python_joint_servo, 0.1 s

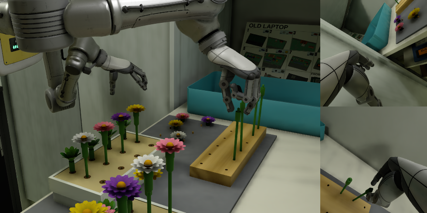R joints 78 48 -64 71 -124 74 -121, 791 -215 175, 0 0 -100, 95 -31 0, 11, tips 15 31 134, 17 69 135, 7 47 81, -11 44 72. L joints -1 7 -45 139 -51 -110 26, 396 207 71, 11 37 -92, -95 -24 -21, 104, tips 9 10 133, 25 -112 135, 6 -113 135, -11 -113 131. Torso joints 715. Base. Camera 769 -1013 459, -19 92 -34, 98 20 -1
right.servo_j([1.355, 0.839, -1.115, 1.231, -2.171, 1.285, -2.113])
right.gripper.move(0.011)
right.move_thumb(0.015, 0.031, 0.134)
right.move_index(0.017, 0.069, 0.135)
right.move_middle(0.007, 0.047, 0.081)
right.move_ring(-0.011, 0.044, 0.072)
left.servo_j([-0.019, 0.121, -0.781, 2.428, -0.887, -1.917, 0.454])
left.gripper.move(0.104)
left.move_thumb(0.009, 0.010, 0.133)
left.move_index(0.025, -0.112, 0.135)
left.move_middle(0.006, -0.113, 0.135)
left.move_ring(-0.011, -0.113, 0.131)
torso.move(0.715)
base.move(0.000, 0.000, 0.000)

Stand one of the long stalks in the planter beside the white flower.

right.servo_j([1.340, 0.834, -1.122, 1.233, -2.181, 1.270, -2.101])
right.move_thumb(0.016, 0.032, 0.134)
right.move_index(0.017, 0.070, 0.136)
right.move_middle(0.007, 0.047, 0.080)
